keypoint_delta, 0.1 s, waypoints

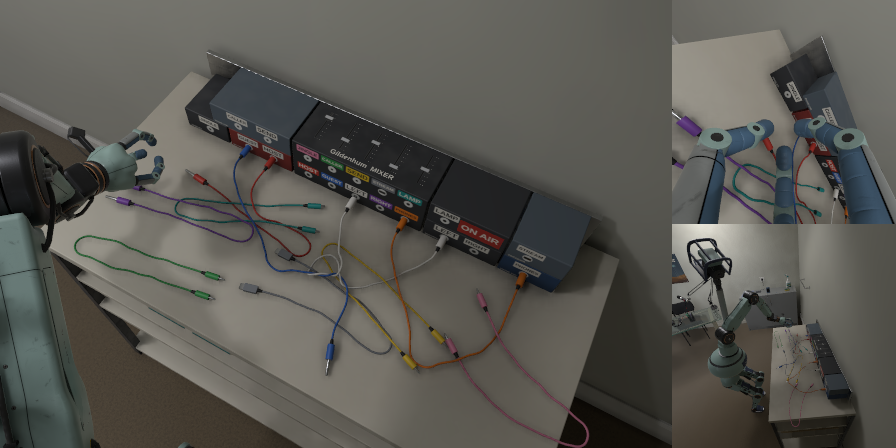R -357 918 714, 36 53 77, 90 -42 -13, 25, tips 0 -21 147, 18 10 147, -18 10 146. Base. Camera 1046, 1 86 52, 100 -2 0

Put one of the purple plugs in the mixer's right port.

R507503497490498503482502509t500499500i500500500m500500500 B500500500
